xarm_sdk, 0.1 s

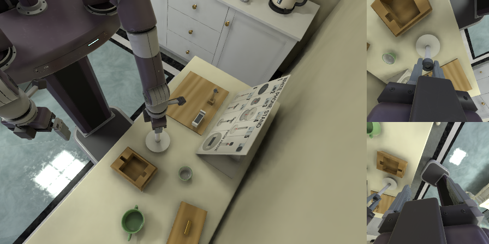R 300 -214 1094, 1 0 -100, -71 -70 -1, 94. L 452 75 966, 0 0 -100, -84 54 0, 28. Base. Camera 715 -154 1694, -25 38 -89, 72 69 9
right.set_servo_cartesian([299.8, -214.0, 1093.7, -179.6, -0.2, -45.3])
right.set_gripper_position(850)
left.set_servo_cartesian([452.0, 75.2, 966.4, -179.9, 0.0, -122.4])
left.set_gripper_position(251)
base.move(0.0, 0.0, 0.0)

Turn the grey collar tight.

right.set_servo_cartesian([299.8, -213.7, 1093.9, -179.7, -0.2, -45.3])
left.set_servo_cartesian([452.3, 75.3, 966.5, -180.0, 0.0, -121.5])
left.set_gripper_position(1)
